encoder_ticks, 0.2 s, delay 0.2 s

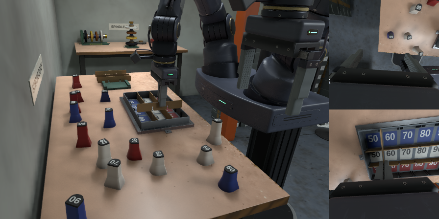R joints -37 49 -2 105 -23 41 55, 386 29 68, 0 0 -100, -1 -100 0, 1. L joints -1 2 -25 106 -20 65 -17, 341 400 228, 0 0 -100, 0 -100 0, 110. Torso joints 436. Base. Camera 644 700 364, -34 -85 -41, -93 35 5
1630,2603,2020,3239,1784,2509,2674,1,2033,2066,1758,3259,1826,2787,1856,110,436,0,0,2048

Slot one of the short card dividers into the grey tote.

1630,2620,2017,3235,1781,2496,2678,0,2033,2066,1758,3259,1826,2787,1856,110,436,0,0,2048
